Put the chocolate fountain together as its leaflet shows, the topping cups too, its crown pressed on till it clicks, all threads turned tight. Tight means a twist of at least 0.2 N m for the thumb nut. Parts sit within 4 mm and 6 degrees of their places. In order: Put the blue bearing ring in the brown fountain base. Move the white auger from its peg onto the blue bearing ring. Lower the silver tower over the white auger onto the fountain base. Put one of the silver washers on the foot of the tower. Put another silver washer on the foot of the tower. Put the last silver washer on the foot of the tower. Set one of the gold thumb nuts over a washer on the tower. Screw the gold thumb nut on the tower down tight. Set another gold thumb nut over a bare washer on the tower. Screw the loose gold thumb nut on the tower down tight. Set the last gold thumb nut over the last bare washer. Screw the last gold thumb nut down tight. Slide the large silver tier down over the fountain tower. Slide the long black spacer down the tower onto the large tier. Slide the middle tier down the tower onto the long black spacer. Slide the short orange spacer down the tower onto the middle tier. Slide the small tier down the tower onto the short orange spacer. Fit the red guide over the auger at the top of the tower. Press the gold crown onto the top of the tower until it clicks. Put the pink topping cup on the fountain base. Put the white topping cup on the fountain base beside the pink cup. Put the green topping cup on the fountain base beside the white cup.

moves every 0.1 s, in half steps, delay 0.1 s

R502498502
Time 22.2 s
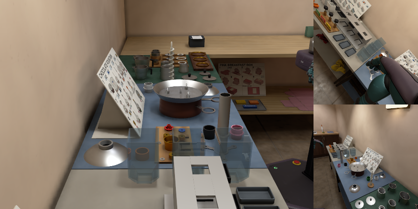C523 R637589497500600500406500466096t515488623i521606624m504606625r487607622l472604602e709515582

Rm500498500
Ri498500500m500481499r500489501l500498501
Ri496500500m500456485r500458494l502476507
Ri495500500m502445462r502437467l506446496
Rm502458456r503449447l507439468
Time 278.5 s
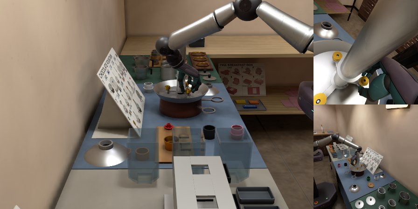C523 R537634601496600508593501536027t515525624i524566625m507567625r490543556l478541551e585538559

R505496495511426504500r500498506l500498505
R505498497506458503500i500501500r500499504
hold
Rr500498503l501500502
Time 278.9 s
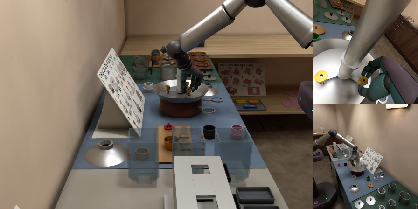C523 R537634601491599511577500563027t515526624i524567625m507568625r490541561l478539556e589530556

Rr500498503
R502498498r500499503l501500502
R503498505l500500502
R508498514r500501501
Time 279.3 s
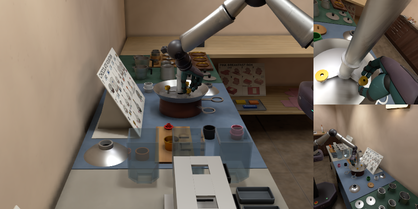C523 R537634601491599510577500564027t515526624i524567625m507568625r490539564l479539558e590530556

R510500522r500501501
R510500524r500501501l500500501
R508500522t501501500
R506498520t502504499
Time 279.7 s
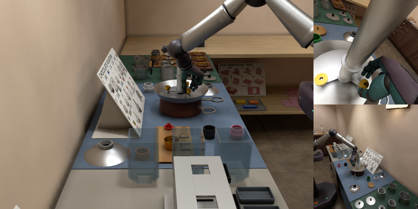C523 R538634604491599510577500564032t513521625i524567625m507568625r490540566l478539560e590530557

R508500520t503506499
R511500518t502508499
R513500517t502510499
R515498515t500511498
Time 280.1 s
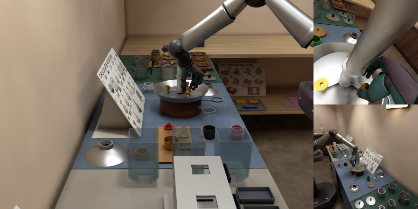C523 R538634606491599510577501564033t516520625i524567625m507568625r490540566l478539560e590530558

R518498512t499512498
R519498508t497511498
R520498504t495509498
R520500502
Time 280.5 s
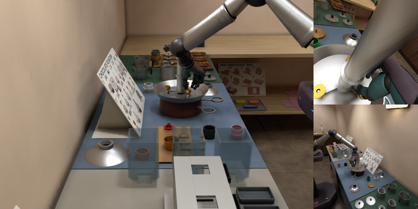C523 R540634608491599510577500564024t520529624i524567625m507568625r490540566l478539560e591530559

R519500497t494502499
R517500495t495499500
R516500493t496496501
R514500490t496495502
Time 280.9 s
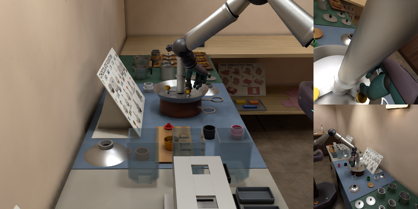C523 R543634609491599510577500564019t515534622i524567625m507568625r490540566l478539560e592528559

R512500488t498493502
R511498486t498493501
R509498483t499492501
R508500481t499491501
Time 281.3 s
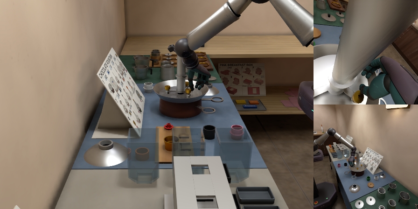C523 R545634607491599510577500564022t514531624i524567625m507568625r490540566l478539560e593526558

R503500482t499491501
R499500482t499491501
R495500481t500491501
R493500482t500491501
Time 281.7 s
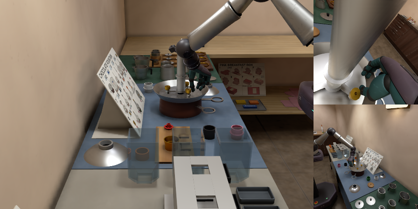C523 R546634605491599510577500564025t513528624i524567625m507568625r490540566l478539560e593526557

R491500484t501490502
R488498486t502491502e496506501
R486498487t503493501
R485498491t504496500
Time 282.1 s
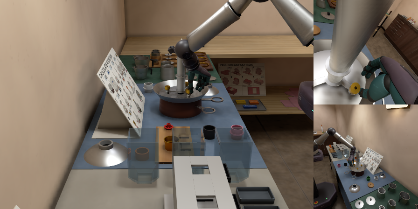C523 R544634602491599510577500564032t512521625i524567625m507568625r490540566l478539560e593526556

R487498495t504500500
R486498497t504502500
R486500499t503504500
R487500504t503505500
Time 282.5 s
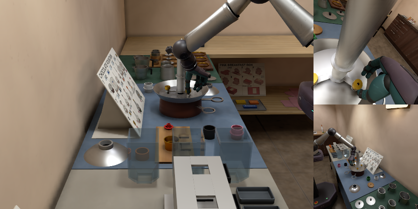C523 R542634601491599510577500564034t514519625i524567625m507568625r490540566l478539560e592527556

R489500506t503505500
R490498508t503506499
R492498511t503507499
R493498513
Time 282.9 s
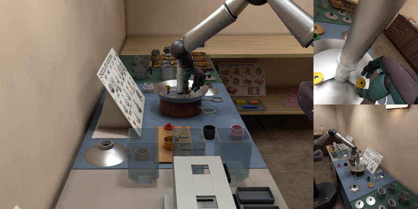C523 R540634602491599510577500564031t514521625i524567625m507568625r490540566l478539560e591528556

R495498515t504507499
R499498518t504508499
R501498518t504509499
R505498519t503510498
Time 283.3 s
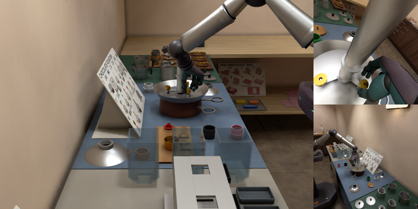C523 R538634604491599510577500564031t516522625i524567625m507568625r490540566l478539560e590530557

R506498520
R511498518t501511498
R513498517t499510498
R516498513t497509498
